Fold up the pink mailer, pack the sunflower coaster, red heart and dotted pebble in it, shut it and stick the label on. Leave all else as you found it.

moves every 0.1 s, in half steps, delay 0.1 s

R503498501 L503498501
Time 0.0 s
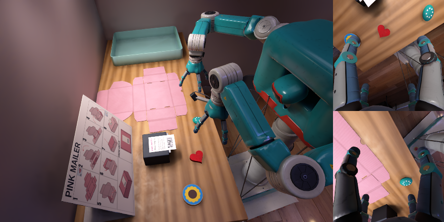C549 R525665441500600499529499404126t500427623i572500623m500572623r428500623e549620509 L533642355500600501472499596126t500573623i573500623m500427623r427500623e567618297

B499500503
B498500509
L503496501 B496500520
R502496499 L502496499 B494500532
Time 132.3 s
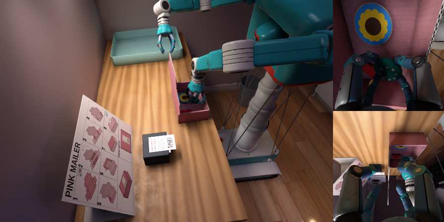C549 R492644481509577437578455456049t500469624i532500623m500532624r468500623e548611553 L525692434492600499560506580039t500525623i531500623m500472624r466500623e549593380

L500530500i486494495m496521491r518494494
L502522499i486494496m496521492r518494495
L502516499i486494496m496521492r518494495
Lt500496498i486494496m496520492r518494495
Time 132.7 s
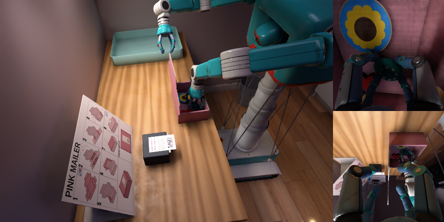C549 R492644481509577437578455456049t500469624i532500623m500532624r468500623e548611553 L524698434491600499560506580039t500525623i531500622m500472624r466500623e549598381

Li486494495m496520491r517494495
Li486494495m496520491r517494495
Li486494495m496525488r519494494
L502498499t500494498i487495496m496518492r517494495
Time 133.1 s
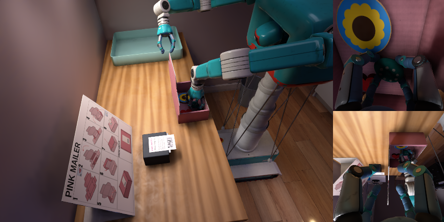C549 R492644481509577437578455456049t500469624i532500623m500532624r468500623e548611553 L524698434491600499560506580037t500526622i530500622m500476622r468500622e549598381

R504500498t500498500i502500500m500502500r498500500 Lt500496499i490497498m497513496r512497497
R507516487 Lt500502501i504499502m499493504r494499502
R510530477500502500500 Lt500505501i511500503m500485506r486500504
R509522482 Lt500506501i512500502m500485504r486500503
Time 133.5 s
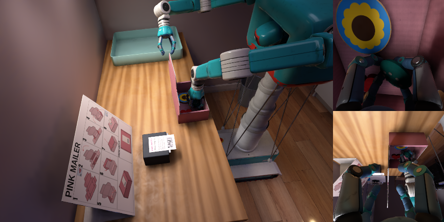C549 R493647478509577436577455456053t500467624i533500623m500533624r467500623e548613552 L524698434491600499560506580027t500524622i525500621m500483620r474500621e549598381

R506506495 L503494501t500507501i509500501m500489502r489500501
R503498501 L503478501t500506501i507500501m500492501r492500501
L498458501t500509501i506500501m500489501r491500501
L489432501i504500501m500490501
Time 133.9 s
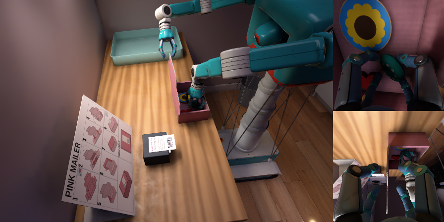C549 R493649478508577436577455456053t500467624i533500623m500533624r466500623e548614552 L524694434491600499560506579048t500532623i535500623m500471623r462500623e549595380

L483414498502498499500t500505500
R502496499 L493408474508484494500m500496500r499500500
L507416444514468488500t500501500i501500500m500498500r503500500
L517438412522452482500r504500500
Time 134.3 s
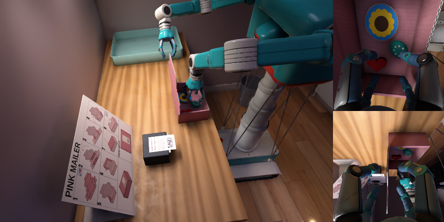C549 R493649478508577436577455456053t500467624i533500623m500533624r466500623e548614552 L523676428495600504551499586060t500537623i537500623m500463623r459500623e549583369

L522458391529440478500
L523470384531434477500
L526470385530434475500e571494364
L535468394530434475500e584490375
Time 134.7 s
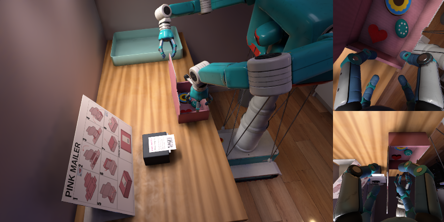C549 R493649478508577436577455456053t500467624i533500623m500533624r466500623e548614552 L528667401505596529498471596061t500537623i537500623m500463623r462500623e561580338

L540462404530434475500e591490389
L518456432531434477500
L486452460531434477500
L440452480530434475500
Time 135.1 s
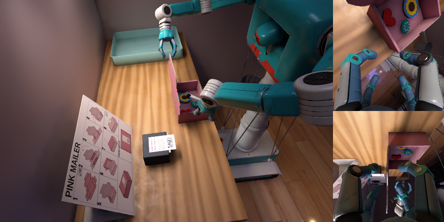C549 R493648478508577436577455456053t500467624i533500623m500533624r466500623e548614552 L530659389502587550453456577061t500537623i537500623m500463623r462500623e578579320

L404452489529438478500
L390450492523452483500
L395452494514468488500
L436468499506486495500
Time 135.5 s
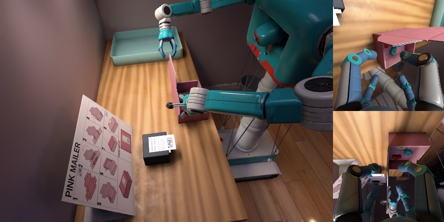C549 R493649478508577436577455456053t500467624i533500623m500533624r466500623e548614552 L508649387493577563424455546061t500537623i537500623m500463623r462500623e574582323

hold
L501496497
L504498498
R502500499t500505500i496500500m500495500r504500500 L501502502t500496500i496500500m500504500r504500500
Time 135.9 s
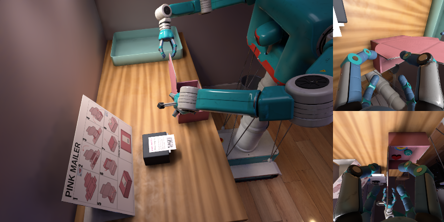C549 R493648478508577436577455456053t500467624i533500623m500533624r466500623e548614552 L505647387492576564423454545061t500537623i537500623m500463623r462500623e572583324

R502516486t500506500i495500500m500494500r505500500 L499516516500498500500t500495500i495500500m500505500r505500500
R505532470t500506500i495500500m500494500r505500500 L497532529i495500500m500505500r505500500
R507540465t500506500i495500500m500494500r505500500 L495540534t500495500i495500500m500505500r505500500
R506538468t500506500i495500500m500494500r505500500 L493538531t500495500i495500500m500505500r505500500
